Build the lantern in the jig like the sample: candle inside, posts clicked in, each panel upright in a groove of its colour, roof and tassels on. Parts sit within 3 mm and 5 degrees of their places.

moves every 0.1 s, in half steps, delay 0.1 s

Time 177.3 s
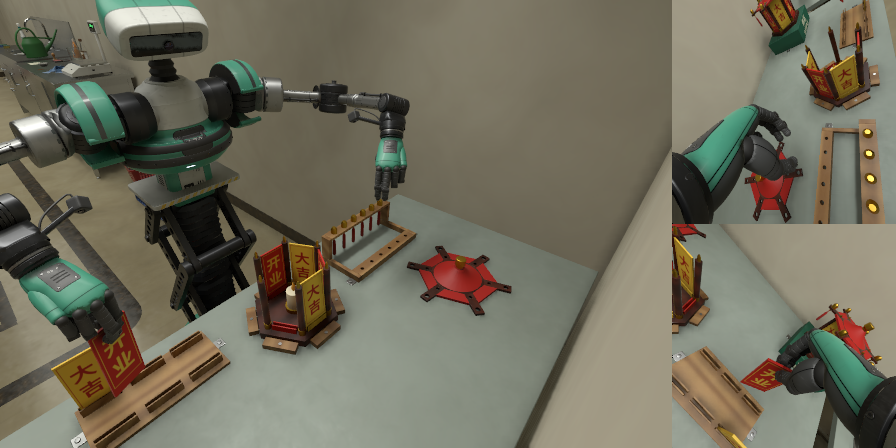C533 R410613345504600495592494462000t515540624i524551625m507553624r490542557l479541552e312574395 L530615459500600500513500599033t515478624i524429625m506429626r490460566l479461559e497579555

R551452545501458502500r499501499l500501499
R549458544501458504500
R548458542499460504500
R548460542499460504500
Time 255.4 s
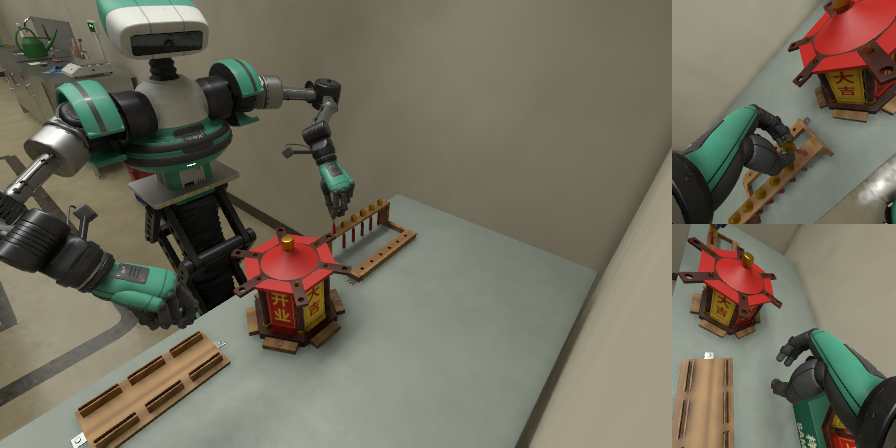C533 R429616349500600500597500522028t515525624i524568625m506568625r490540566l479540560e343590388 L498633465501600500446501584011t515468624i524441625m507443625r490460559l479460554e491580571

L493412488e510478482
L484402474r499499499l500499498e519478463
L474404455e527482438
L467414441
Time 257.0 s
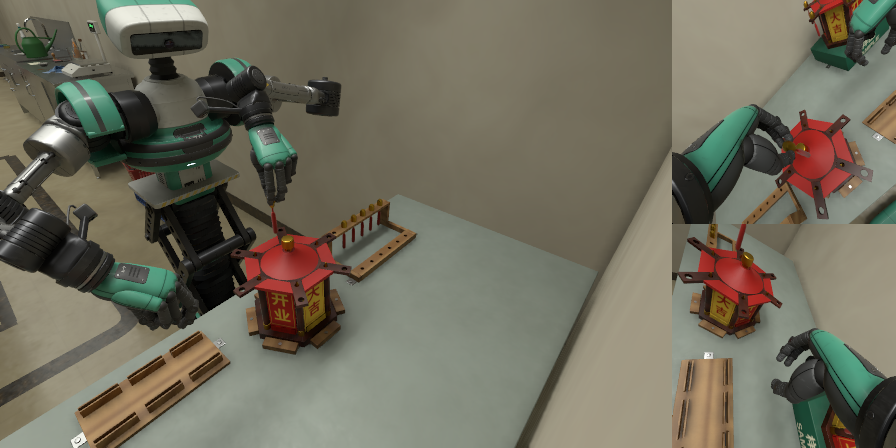C533 R430616349500600500597500522028t515525624i524568625m506568625r490540566l479540560e343589388 L465592409500600501446499584010t515468624i524441626m506443625r490457556l478458551e490566503

L452538415
L458546426
L472546452e469510466
L487538476
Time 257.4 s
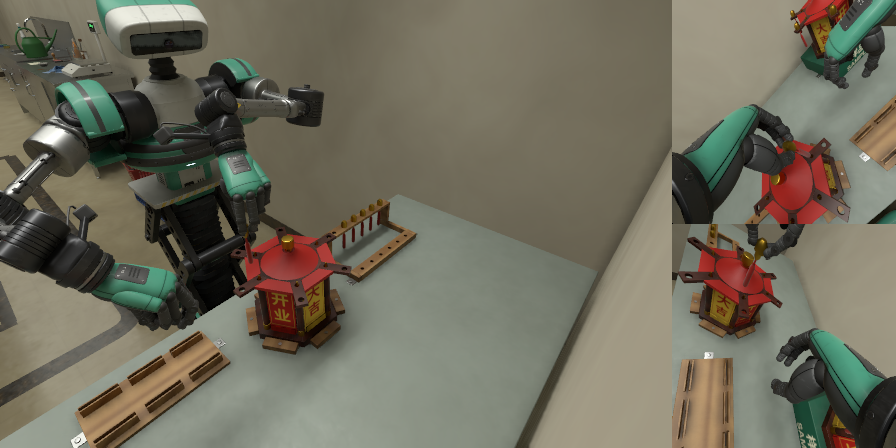C533 R429616349500600500597500522028t515525624i524568625m506568625r490540566l479540560e343589388 L455599391500600501446499584010t515468624i524441626m506443625r490457556l478458551e478568488

L498526491
L500516498
hold
L502502500
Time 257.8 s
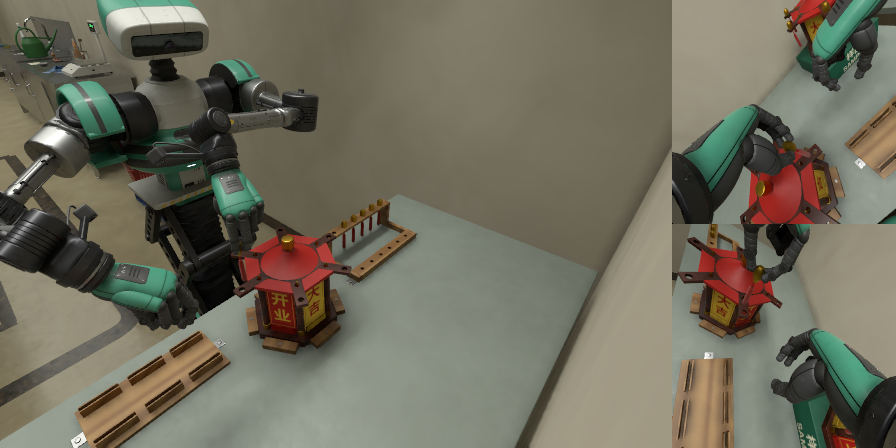C533 R430616349500600500597500522028t515525624i524568625m506568625r490540566l479540560e343590387 L453605388500600500446500584010t515468624i524441626m506443625r490457556l478458551e476570486

hold
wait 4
L500498502
hold
hold
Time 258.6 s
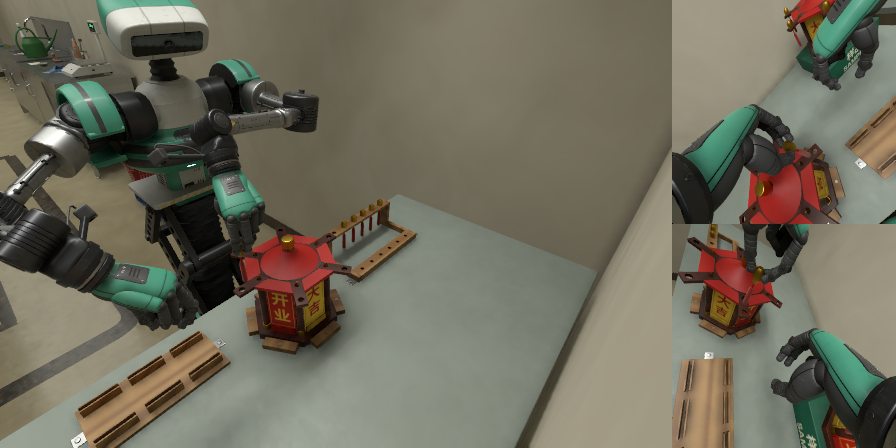C533 R429616349500600500597500522028t515525624i524568625m506568625r490540566l479540560e343590388 L453606388500600500446500584010t515468624i524441626m506443625r490457556l478458551e476570486

L500500502
hold
L497500495
L491502488
L488504483
L491508488
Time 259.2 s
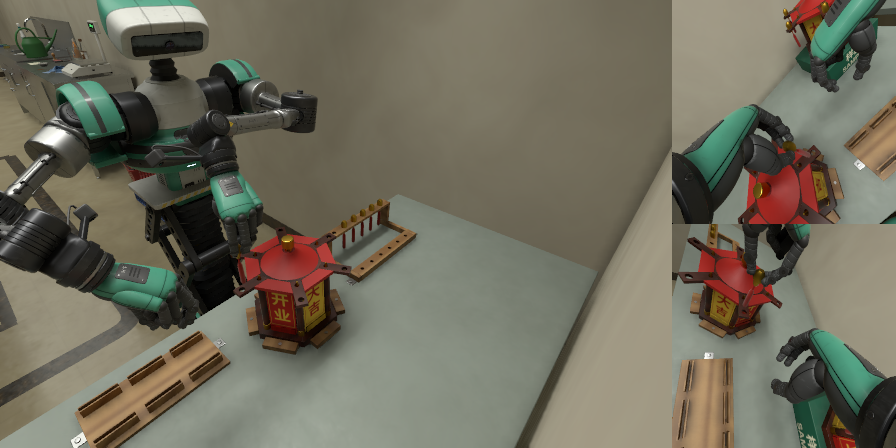C533 R430616350500600500597500522028t515525624i524568625m506568625r490540566l479540560e343590388 L452606387500600500446500584010t515468624i524441626m506443625r490457556l478458551e475570485

L495510495m500505498
L498510500
L500508500
L500510500
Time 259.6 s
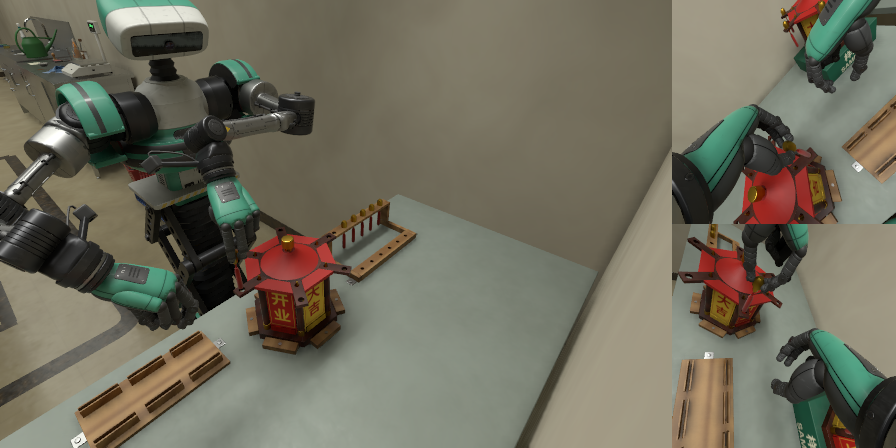C533 R430616349500600500597500522028t515525624i524568625m506568625r490540566l479540560e343590388 L451608385500600500446500584010t515468624i524441626m506443625r490457556l478458551e474571484

L500510500
hold
hold
hold
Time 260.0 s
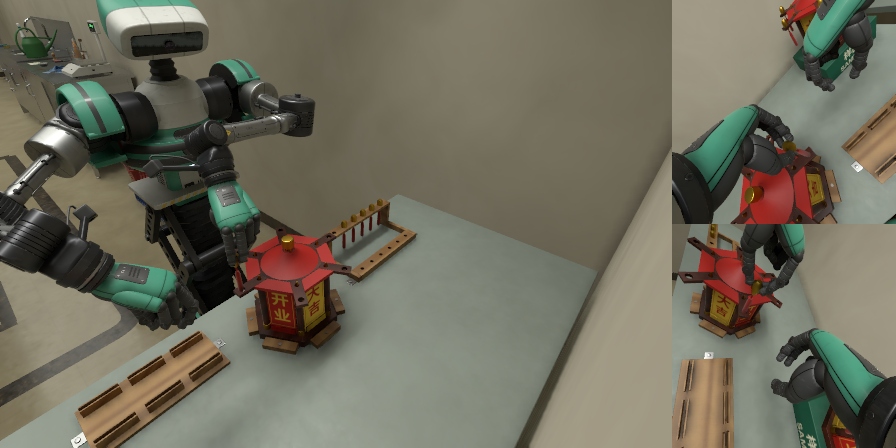C533 R429616349500600500597500522028t515525624i524568625m506568625r490540566l479540560e343590388 L451610385500600500447500584010t515468624i524441626m506443625r490457556l478458551e474572484

L501510502
L501524502498500501500
L503538503
L503548503497500503500
L503552505497500503500
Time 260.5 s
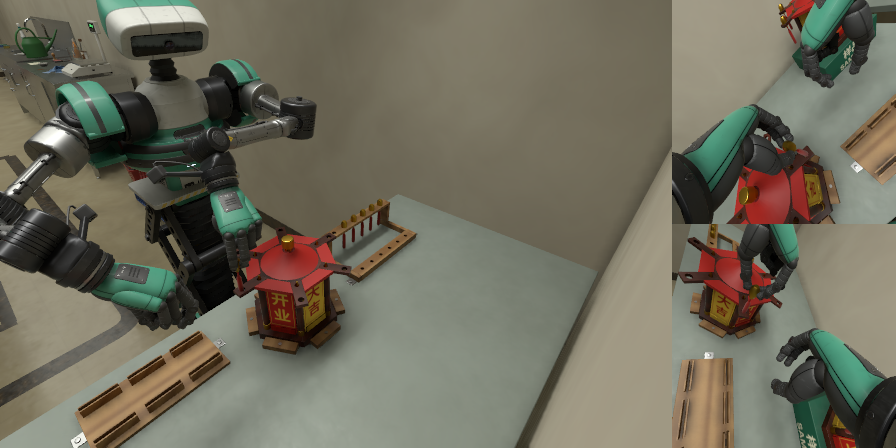C533 R429616349500600500597500522028t515525624i524568625m506568625r490540566l479540560e343590388 L451614385499600499446500584010t515468624i524441626m506443625r490457556l478458551e475574485

L501552504497500503500
L503544503e504518509
L501536502498500500500e503510507
L500522500
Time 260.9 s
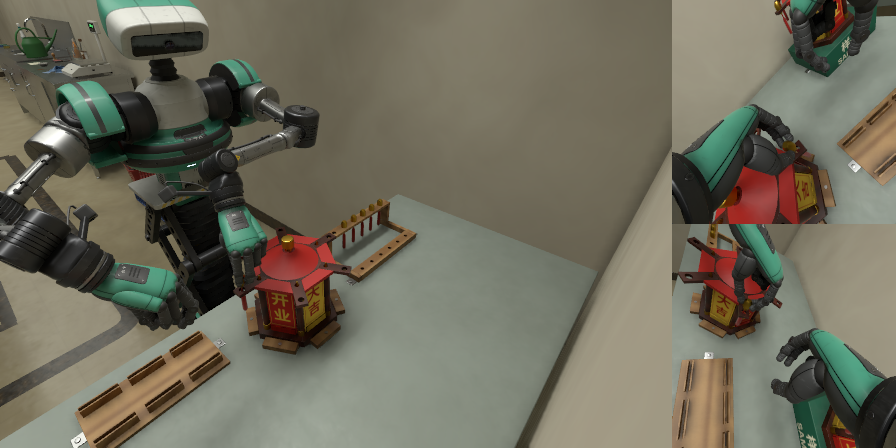C533 R430616349500600500597500522028t515525624i524568625m506568625r490540566l479540560e343590388 L452625386497600498447500585010t515468624i524441626m506443625r490457556l478458551e476580486

L498516501
L500506500
hold
hold
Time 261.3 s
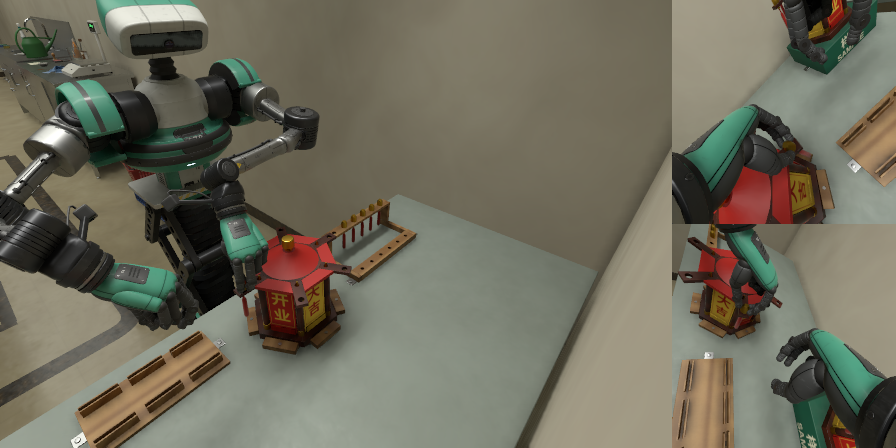C533 R429616349500600500597500522028t515525624i524568625m506568625r490540566l479540560e343589388 L452628386497600497447501584010t515468624i524441626m506443625r490457556l478458551e476581487

hold
Lt501493498i499505498m500502499
Lt500501500i500501500m500501500
Li500499500m500499500
Lt500501500i500498500m500498500
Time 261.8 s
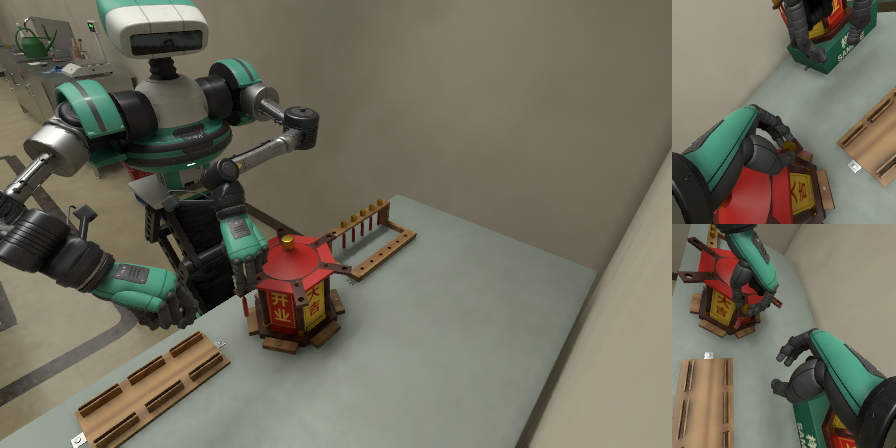C533 R429616349500600500597500522028t515525624i524568625m506568625r490540566l479540560e343589388 L452628386497600497447501584012t515469624i525441626m506443625r490457556l478458551e476581487

Lt500501500i500497500m500497500
Lt500502500i500497500m500497500
Lt500508500i499491500m500490500r500502503l500501503
Lt500507500m500490500r500503504
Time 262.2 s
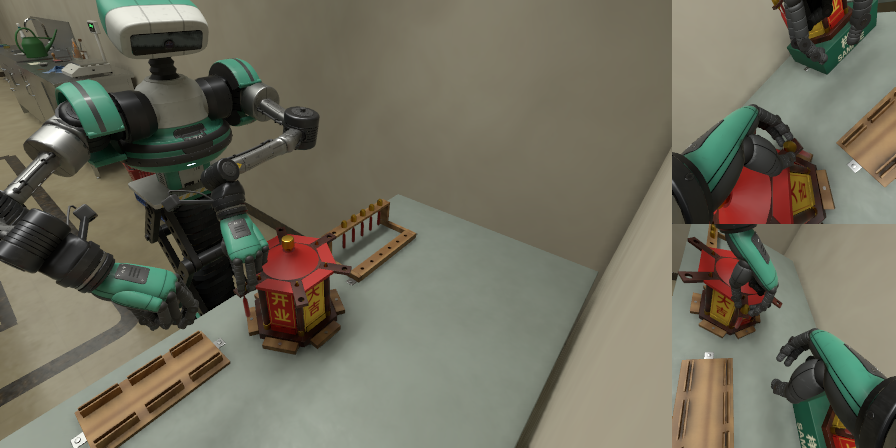C533 R430616349500600500597500522028t515525624i524568625m506568625r490540566l479540560e343589388 L452628386497600497447501584017t515470624i525438626m506440626r490457556l478458551e476581487

Lt500504500r500502506l501502506
Li500499500l500501504
Ll500500503
Lr500500502l500500502
